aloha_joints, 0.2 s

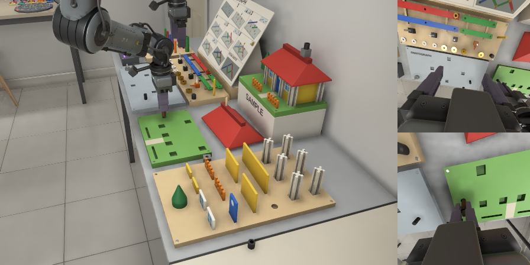R joints -13 -6 -53 74 37 -67 17, 184 59 47, -1 0 -100, 0 -100 0, 13. L joints -22 -1 5 117 6 -94 -11, 300 280 196, 0 0 -100, 0 -100 0, 94. Torso joints 686. Base. Camera 2 -941 611, 24 80 -55, 95 -30 -1
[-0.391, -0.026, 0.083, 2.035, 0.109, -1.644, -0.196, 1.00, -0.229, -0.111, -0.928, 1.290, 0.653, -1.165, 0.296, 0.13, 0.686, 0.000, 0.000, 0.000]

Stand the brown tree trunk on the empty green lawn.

[-0.391, -0.026, 0.083, 2.035, 0.109, -1.644, -0.196, 1.00, -0.227, -0.117, -0.923, 1.278, 0.647, -1.158, 0.298, 0.00, 0.686, 0.000, 0.000, 0.000]
